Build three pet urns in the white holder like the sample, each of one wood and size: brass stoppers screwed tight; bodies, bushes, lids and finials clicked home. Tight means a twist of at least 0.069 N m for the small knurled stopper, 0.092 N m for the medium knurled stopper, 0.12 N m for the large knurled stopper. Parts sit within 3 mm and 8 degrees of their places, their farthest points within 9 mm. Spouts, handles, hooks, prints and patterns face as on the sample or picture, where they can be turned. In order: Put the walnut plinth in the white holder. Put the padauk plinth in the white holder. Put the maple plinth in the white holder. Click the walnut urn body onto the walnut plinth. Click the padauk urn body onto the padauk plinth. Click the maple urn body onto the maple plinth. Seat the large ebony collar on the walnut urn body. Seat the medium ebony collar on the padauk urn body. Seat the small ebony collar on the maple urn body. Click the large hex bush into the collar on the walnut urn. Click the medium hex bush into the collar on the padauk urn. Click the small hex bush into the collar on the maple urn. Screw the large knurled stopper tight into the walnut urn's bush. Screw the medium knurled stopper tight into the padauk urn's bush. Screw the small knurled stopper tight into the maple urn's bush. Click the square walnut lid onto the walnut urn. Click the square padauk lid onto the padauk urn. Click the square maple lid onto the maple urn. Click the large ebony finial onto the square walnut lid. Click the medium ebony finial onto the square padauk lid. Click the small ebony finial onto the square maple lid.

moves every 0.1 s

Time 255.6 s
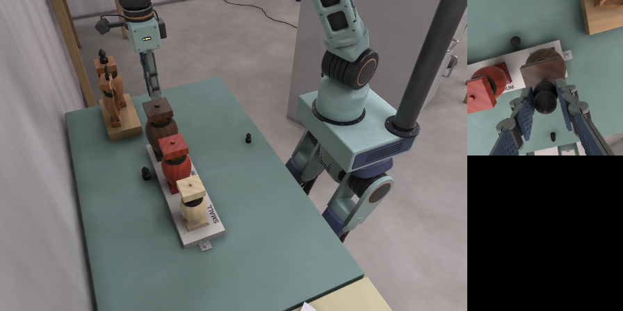C545 R448629448500600500460500592030e534545438

hold
hold
hold
R501506501
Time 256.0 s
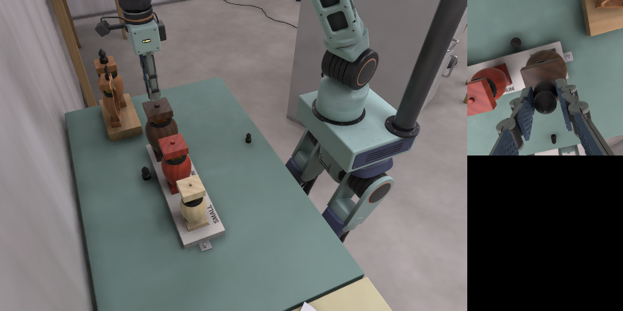C545 R448630448499600500460500592030e534545438

R501513501
R501515500
R501514500
R500512500
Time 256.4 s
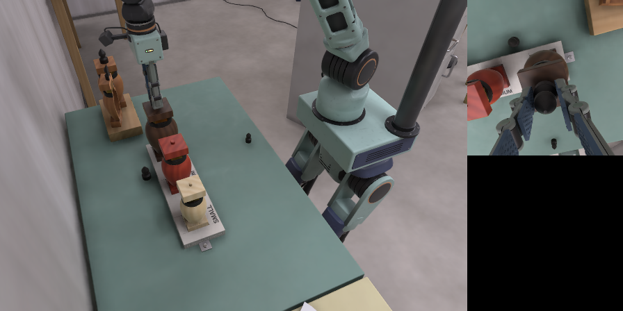C545 R448636448500600500460500592030e533545437

R500510500
R500509500
R500508500
R500509500
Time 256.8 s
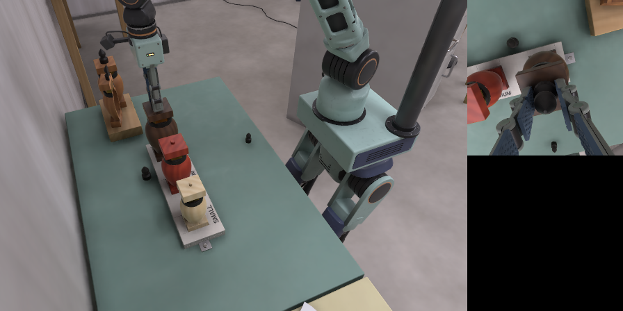C545 R448638448499600500460500592030e533546437

hold
hold
R500504500
R500501500500500499514
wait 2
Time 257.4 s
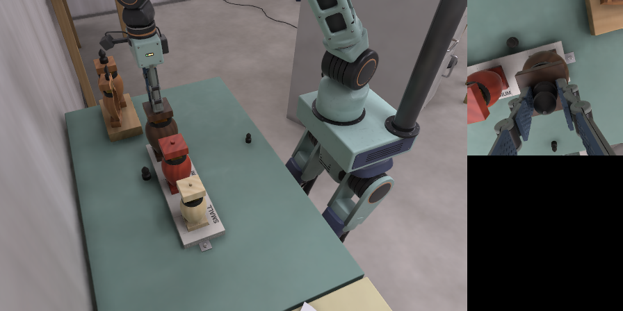C545 R448638448500600500460500592033e532546437

hold
hold
hold
R500490500
R500480499
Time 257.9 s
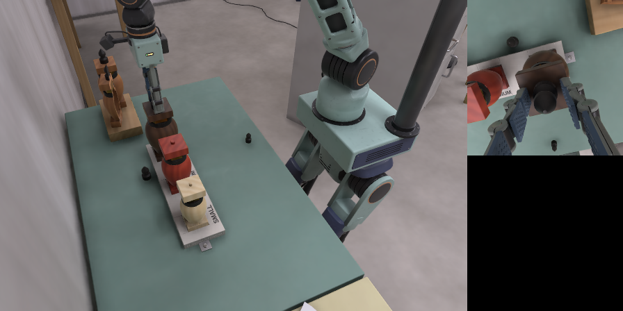C545 R448638448500600500460500592044e533545438

R500473499
R498471497
R494473490
R490479481500500499500
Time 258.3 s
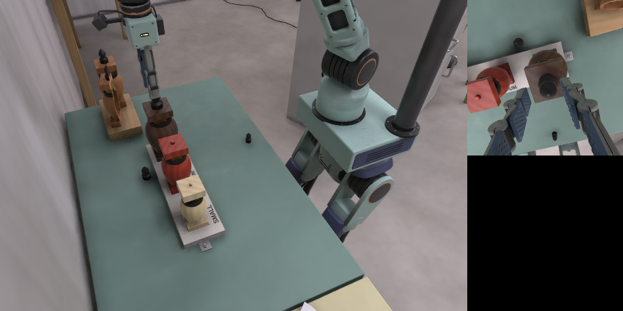C545 R447625446500600500460500592044e534544439

R484492469501500498500e483515484
R480507462501500498500e477522479
R481526464501499497500e476524480
R486539474501500497500e479522483
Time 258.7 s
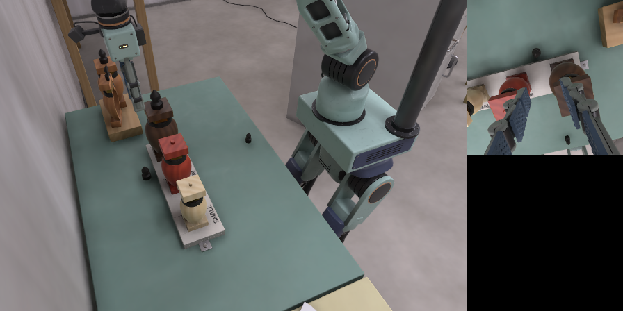C545 R440627431503600502460500591044e525553431

R491547485501500498500e483519486
R496551492501500498500e486518489
R499553496501500498500e486517491
R499552499501500498500e487518491
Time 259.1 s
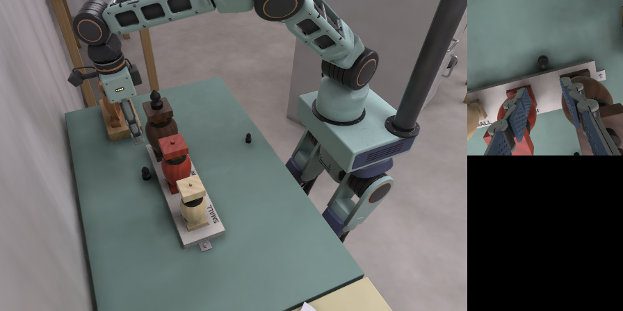C545 R437649427507600504460499592044e518561426

R500549500500500498500e487518492
R500544501500500499500
R501533501
R501521500500500500500
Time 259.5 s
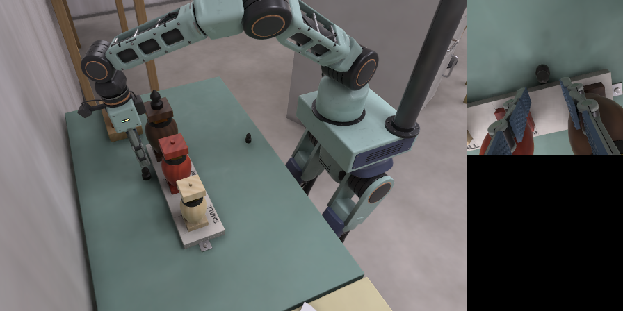C545 R437668427510599504460500592044e513568423

R500510500
hold
hold
hold
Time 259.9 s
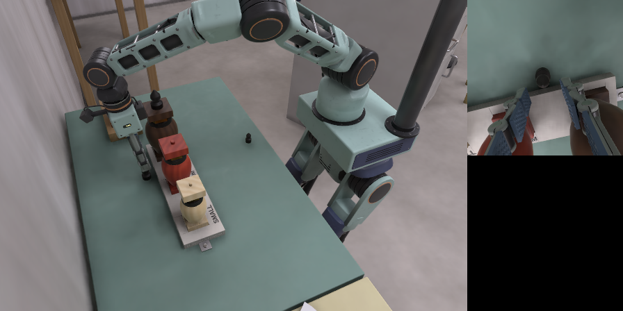C545 R437670427510599504460500592044e513569423

hold
R499508499
R498517498
R499524498
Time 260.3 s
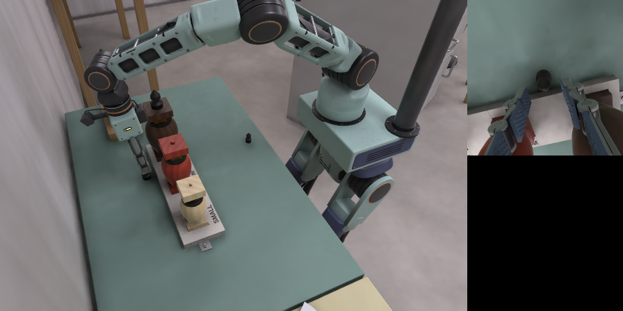C545 R437674427510599504460500592044e512571422

R500526499
R500522500
R499514500
R500507500
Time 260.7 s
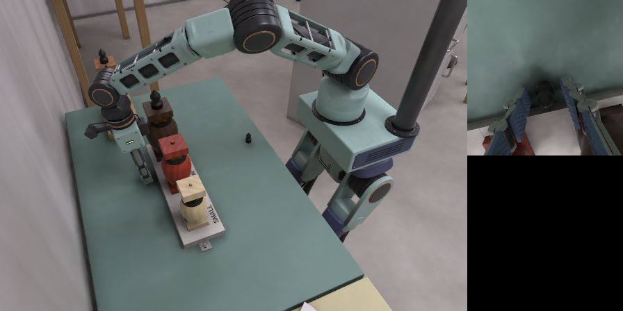C545 R437682426510599504460500592044e509575421

hold
hold
R500500500500500500469
hold
